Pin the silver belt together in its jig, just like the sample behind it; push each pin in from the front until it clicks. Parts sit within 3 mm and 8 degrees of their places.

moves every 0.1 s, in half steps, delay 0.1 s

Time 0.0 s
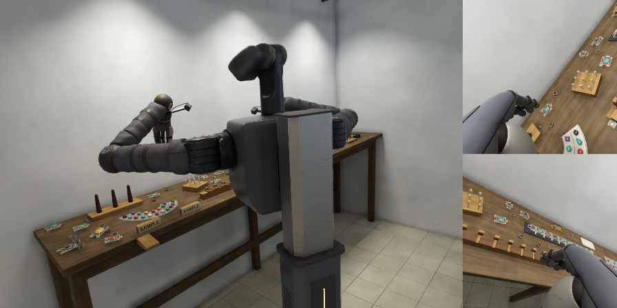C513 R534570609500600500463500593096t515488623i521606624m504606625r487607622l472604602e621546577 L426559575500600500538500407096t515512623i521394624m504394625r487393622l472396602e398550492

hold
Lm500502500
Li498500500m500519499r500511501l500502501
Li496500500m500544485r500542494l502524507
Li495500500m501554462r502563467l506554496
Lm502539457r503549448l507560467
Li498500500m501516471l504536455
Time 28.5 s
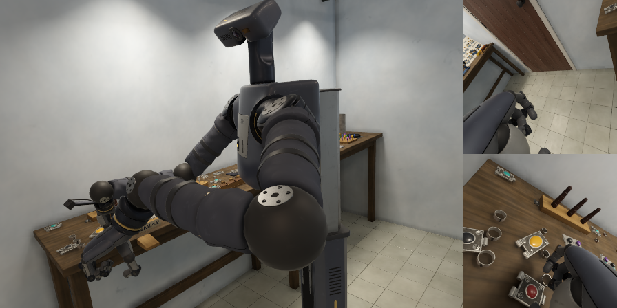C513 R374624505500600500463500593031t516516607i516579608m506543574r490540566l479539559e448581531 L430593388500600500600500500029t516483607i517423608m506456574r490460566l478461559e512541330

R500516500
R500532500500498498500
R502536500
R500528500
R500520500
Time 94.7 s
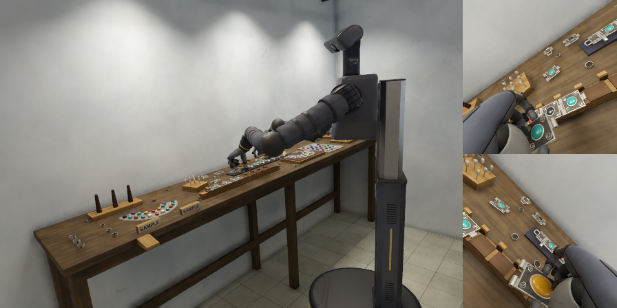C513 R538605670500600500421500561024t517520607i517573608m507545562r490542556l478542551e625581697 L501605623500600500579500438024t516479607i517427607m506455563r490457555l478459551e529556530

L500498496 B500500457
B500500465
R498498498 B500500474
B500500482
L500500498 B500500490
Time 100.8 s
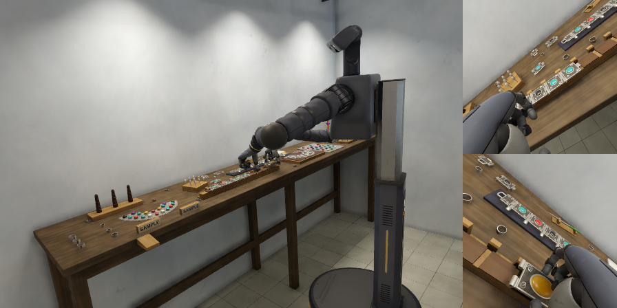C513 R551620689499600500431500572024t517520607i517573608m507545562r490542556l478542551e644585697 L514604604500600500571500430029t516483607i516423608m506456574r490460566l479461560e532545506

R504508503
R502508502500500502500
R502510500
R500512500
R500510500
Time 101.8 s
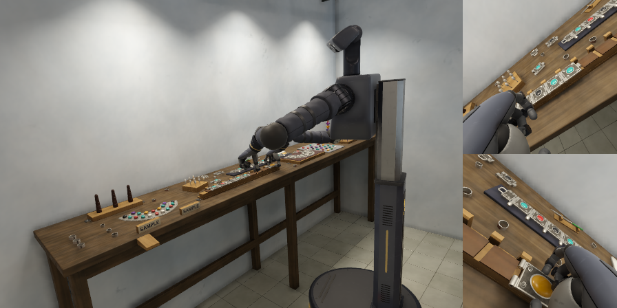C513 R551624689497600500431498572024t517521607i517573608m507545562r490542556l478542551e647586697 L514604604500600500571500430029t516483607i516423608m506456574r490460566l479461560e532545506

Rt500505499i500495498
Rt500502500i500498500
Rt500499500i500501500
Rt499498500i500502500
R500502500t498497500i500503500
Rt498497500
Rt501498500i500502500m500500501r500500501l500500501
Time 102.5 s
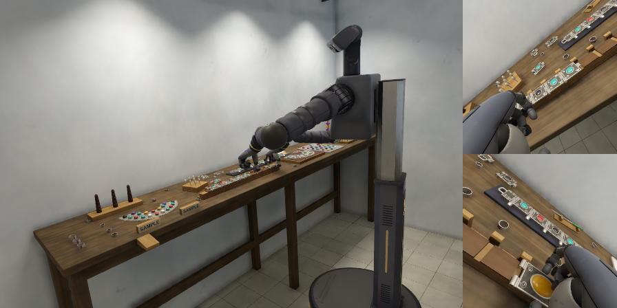C513 R551624689497600500431498572029t515517607i517576608m507545562r490542556l478542551e647586697 L514604604500600500571500430029t516483607i516423608m506456574r490460566l479461560e532545506

Rm500499505r500500503l500498504
R502494500t501500500m500498507r500499503l500499503 L498500502t500501501i500498500
R502474500m500498508r500498506l501498505 L483502522500498500500
R502450502m500500506r500499505l500500503 L463504545500496500500t500501500
R511432507500494500500m500500504r500499505l500500503 L445506565500494500500
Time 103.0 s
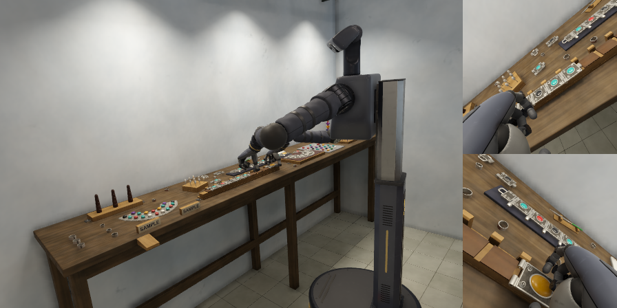C513 R552619689497600500431498572029t516517607i516577608m507543572r490540563l478539557e646585698 L510604608500600500572500431030t516484607i516422608m506456574r490460566l479461560e530548511

R524426513500488498500r500500502 L435508576500492500500
R549436524500476498500r500500502l501500502 L433506583500492500500
R570456530500466498500 L433506583500492502500e475514590
R581476535500462498500 L433506583500492502500
R579488535500462498500m500501501l500499501 L433506583500492502500
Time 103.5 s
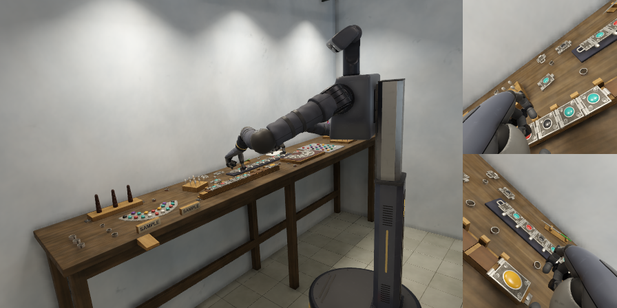C513 R563605694498600500418499557029t516517607i516577608m507543574r490540566l479540559e662575709 L494606628500600500577500436031t516484607i516421608m506456574r490460566l479461560e523553534

R568494528500468496500e591436535 L431508583502492502500
R551496522500476498500 L429508581502492502500
R527498511500486498500 L429510581500492502500
R508500503 L431516579500492502500
L440538570500492502500
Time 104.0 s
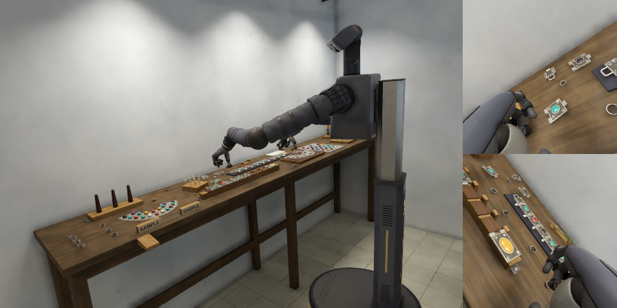C513 R577604700500600500407500537029t516517607i516577608m507544575r490540566l478539560e677564714 L474609652501600500581499442031t516484607i516421608m506456574r490460566l479461560e523554563

L452558556500494502500
L474566531
L489558511
L496536500
L498512498
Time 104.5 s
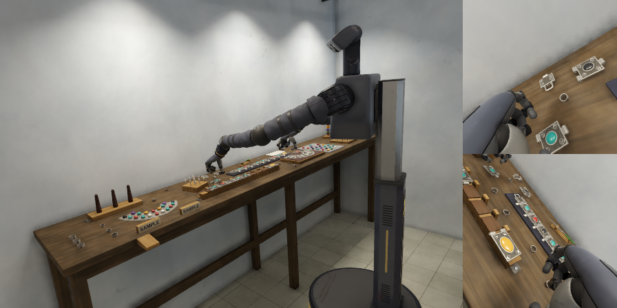C513 R577604700501600500407500537029t516517607i516577608m507544575r490540566l478539560e677564714 L467623660500600499583499444031t516484607i516421608m506456574r490460566l479461560e530557580

R500500500
hold
L500502500500498500500
L500516500
L500532500
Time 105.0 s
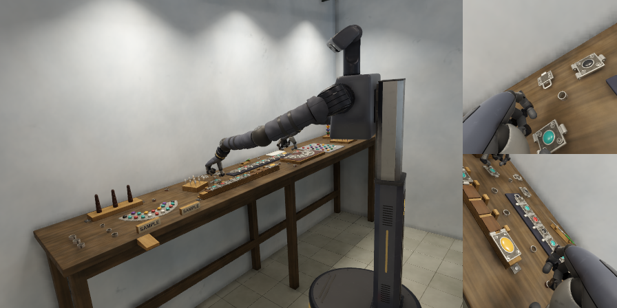C513 R577604700501600500407500537029t516517607i516577608m507544575r490540566l478539560e677564714 L467624660500600500583500445031t516484607i516421608m506456574r490460566l479461560e530557581

L500536500
L500530502
L500520500
L500512500t500497500i500504500
Lt500495499i500505500
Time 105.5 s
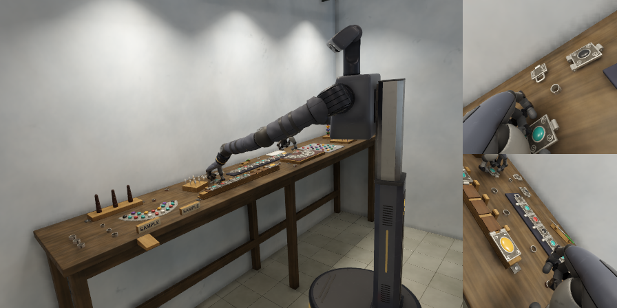C513 R577604700501600500407501537029t516517607i516577608m507544575r490540566l478539560e677564714 L467632660500600500583500445030t516484607i516422608m506456574r490460566l479461560e533559585

L500502498i500505500
Lt501496500i501505500
Lt500501500i500501500
Lt500498499i500503499m500500499r500500499l500500499
Lt500495499i500505499m500500497r500500497l501500497
Li501505499
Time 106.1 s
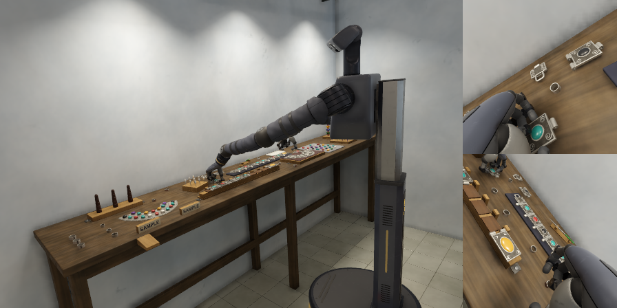C513 R577604700501600500407500537029t516517607i516577608m507544575r490540566l478539560e677564714 L467632660500600500583500445024t516480606i517427607m506456572r490460564l479461558e533559585

Lt501494499i501506499m500500497r500500497l501499497
Lm500500497r500500497
Lm500500497r500500497l500500498
L500496500t501493499i501507499m500500497r500500497l500500498
L500470500
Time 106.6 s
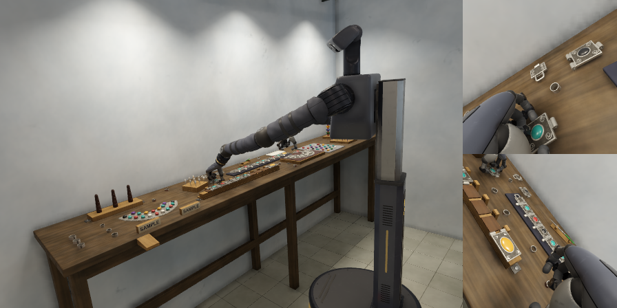C513 R577604700501600500407501537029t516517607i516577608m507544575r490540566l478539560e677564714 L467631660500600500583500445023t517480607i517427608m506456567r490460560l479460554e533559585

L502440500i501507498m500500497r500499497l500499498e469480461
L514416502e464472450
L533410506500502500500t500493498m500500497l500499498e470472451
L562424515502506500500m500499498r499499499
L587452522500508498500
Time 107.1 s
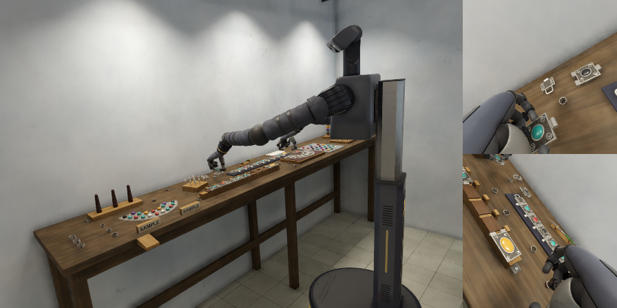C513 R577604700501600500407500537029t516517607i516577608m507544575r490540566l478539560e677564714 L474612661499600501582501443023t517479606i517428608m506456564r490459557l478459552e526554573

L602478526500510498500
L606492527500510500500r500499499l500499499
L606500526500510500500
L606500526500510498500e507510507
L606500526500510498500
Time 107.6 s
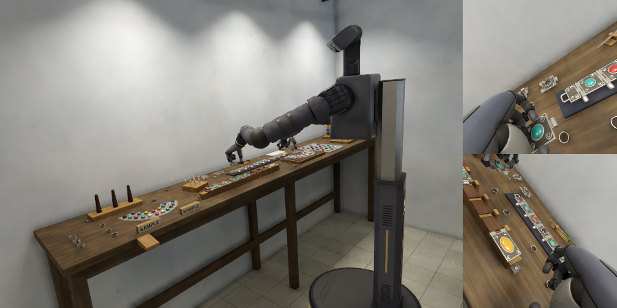C513 R577604700501600500407501537029t516517607i516577608m507544575r490540566l478539560e677564714 L505610669500600501576501436023t517479606i517428608m506455563r490458556l478458551e526557571

L608500525500510500500
L608500527500510500500
L606502527500510500500
L600514524498508498500e520516532
L587526520498508498500e522518530
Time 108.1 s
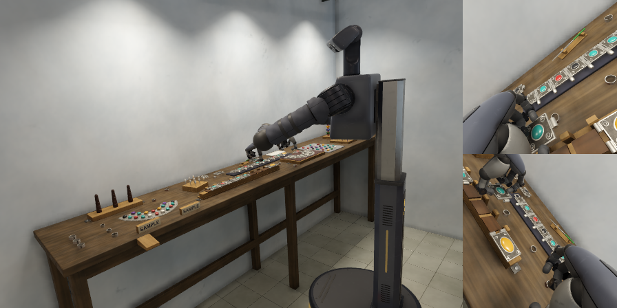C513 R577604700501600500407501537029t516517607i516577608m507544575r490540566l478539560e677564714 L533612676500600500571500429023t517479606i517428608m506455563r490458556l478458551e531562578

L556540513500506500500e522522517
L525548507e519522508
L506534501
L500512500
hold
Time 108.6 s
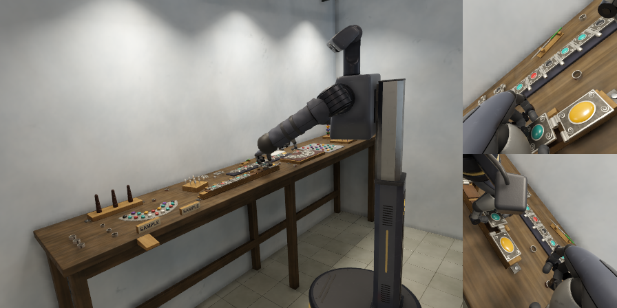C513 R577604700501600500407501537029t516517607i516577608m507544575r490540566l478539560e677564714 L538619677500600500569500428023t517479606i517428608m506455563r490458556l478458551e535566580

hold
L502506496500500502500
L502512496500502504500
L502514496
L500512498
L500512500
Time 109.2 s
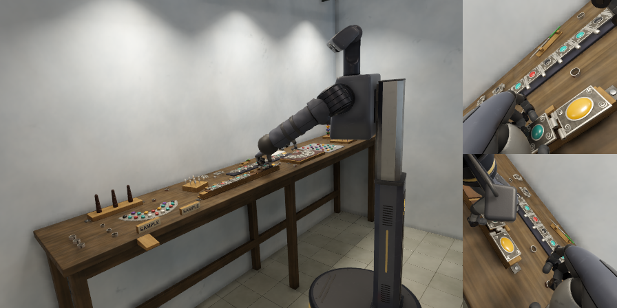C513 R577604700501600500407501537029t516517607i516577608m507544575r490540566l478539560e677564714 L538622677498600500569502427023t517479606i517428608m506455563r490458556l478458551e536568580

L500510500
L502508500
L500508500
L500504500
hold
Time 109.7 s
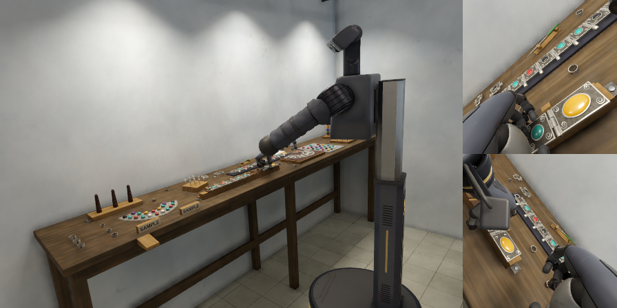C513 R577604700501600500407500537029t516517607i516577608m507544575r490540566l478539560e677564714 L538624677498600501569502427023t517479606i517427608m506455563r490458556l478458551e536569580

hold
Lt500496499i501505498
Lt500498500i500502500
Lt500501500i500499500
Lt500502500i500498500
Lt498503500i500497500
Lt498503501
Lt500502500m500500501r500500501l500500501
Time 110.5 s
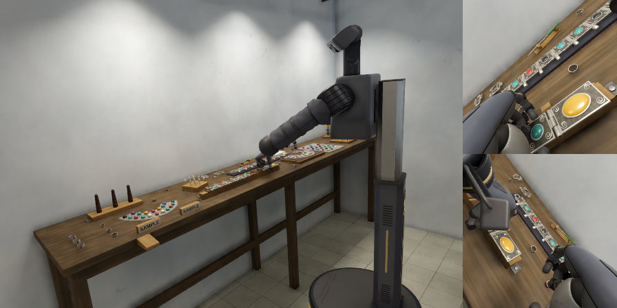C513 R577604700501600500407501537029t516517607i516577608m507544575r490540566l478539560e677564714 L538624677498600500569502427029t515483607i517423608m506455563r490458556l478458551e536569580

Lm500501505r500500503l500502504
R502500504t500504500i500496500 L500496500m500502507r500501503l500501503
R512502529500506500500t500505500i500495500 L500476500m500501507r500502507l501501504
R521504558500514500500t500505500i500495500 L500452500m500500505l500500503
R532504583500520500500i501495500 L502432500m500499504r500500504l501502504e480470502
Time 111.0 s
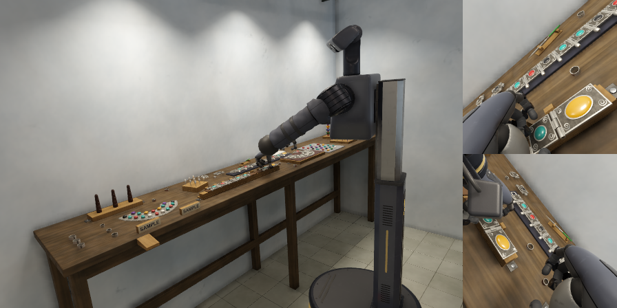C513 R579604706501600500409501542022t516521607i517572608m507544575r490540566l478539560e680561715 L538619677498600501569502427028t516483607i517423608m506457572r490460563l478460556e535567580

R538504598500524502500i501495500 L502424500r500500502e478464505
R539506604500526502500t501501500 L500432500m500500501r500500502l501501503
R539506606500526500500t501503500 L500446500
R539506606500526500500t501504500 L500470500
R537504606502526500500t500501499i500497499m500500499 L500490500
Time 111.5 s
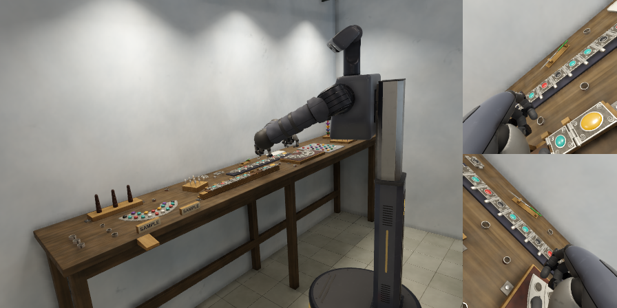C513 R590606737500600500423500564015t517526607i517567608m507544574r490540566l478539560e689551716 L538604677498600500569502427029t516483607i517423608m506456574r490460566l479461560e531560581

R539506606502524500500t500502500i499500500m500499500
R539506606500524500500t500501499i500498499
R539506606500526500500t500501500i500501500
R539504604502526500500
R537506604502526500500
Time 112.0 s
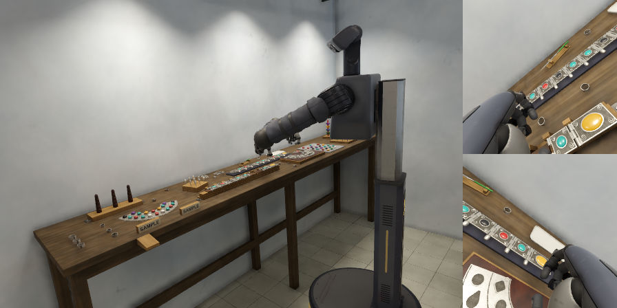C513 R600608763500600500438500578013t517527606i517567607m507543575r490540566l478539560e691548717 L538604677498600501569502427028t516483607i517423608m506456574r490460566l479461560e531560581

R537506606502526500500
R539506606502526500500
R539510602500526500500e465514508
R533530593500522500500
R527552577502518500500
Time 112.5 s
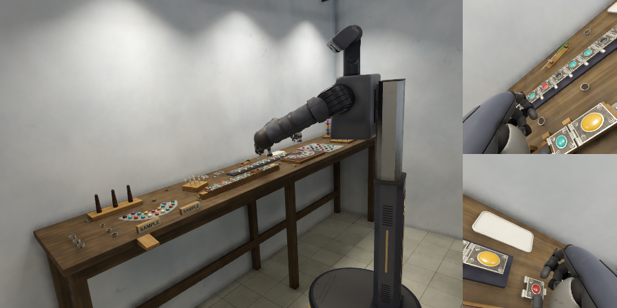C513 R611613793499600499459501591014t517527606i517567607m507543575r490540566l478539560e682553718 L538604677498600501569502427028t516483607i517423608m506456574r490460566l479461560e531560581

R516564546502512498500
R506560519
R500538502
hold
R500500498m500501500
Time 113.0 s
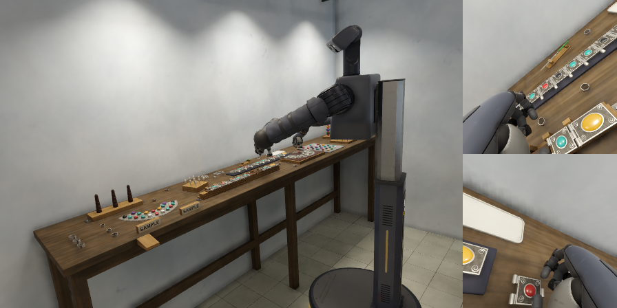C513 R612623797500600500463500593014t517527606i517567607m507543575r490540566l478539560e676559717 L538604677498600500569502427028t516483607i517423608m506456574r490460566l479461560e531560581

hold
R500502500
R498510500
R498520500
R498520500
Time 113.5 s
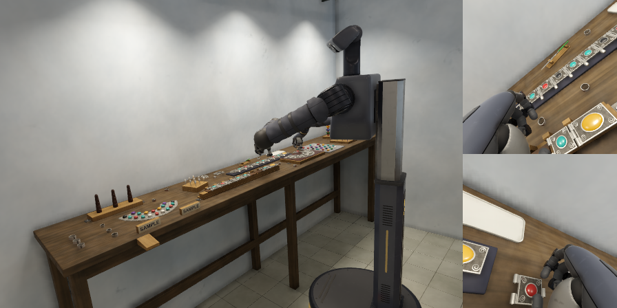C513 R612626797500600500462500593014t517527606i517567607m507544574r490540566l478539560e675560717 L538604677498600500569502427028t516483607i517423608m506456574r490460566l479461560e531560581

R500516500
R500514500
R500512500
R498508500
R500508500
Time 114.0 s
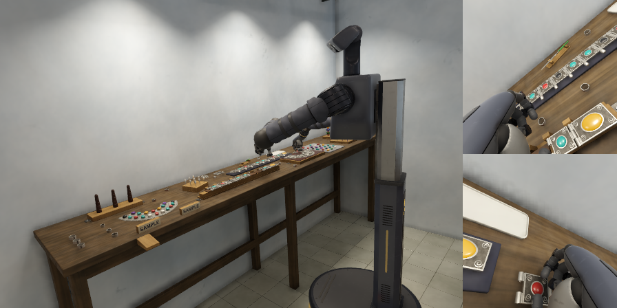C513 R612629798500600500462500593014t517527606i517567607m507544574r490540566l478539560e673561717 L538604677498600500569502427028t516483607i517423608m506456574r490460566l479461560e531560581

R499506506
R496502515
R492500519502500502500t500499500
R492500517
R492500517
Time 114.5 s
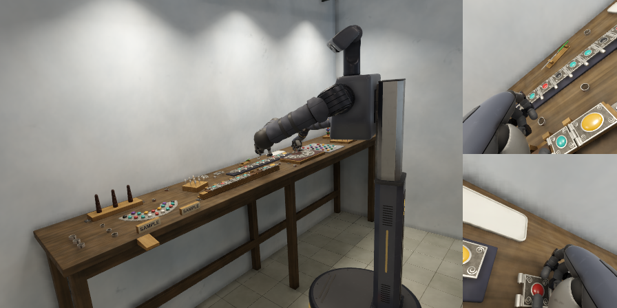C513 R610629801500600500463499593014t517526606i517567607m507544574r490540566l478539560e668562717 L538604677498600501569502427028t516483607i517423608m506456574r490460566l479461560e531560581

R492500517
R495500511
hold
hold
hold
hold
